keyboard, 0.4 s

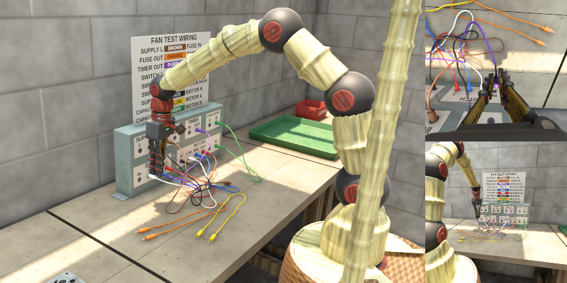R -157 549 1205, -6 100 4, -52 0 -85, 11. Base. Camera 681, 1 35 94, 100 -4 0

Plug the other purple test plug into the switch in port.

> a24 f44 w18 e3 x11
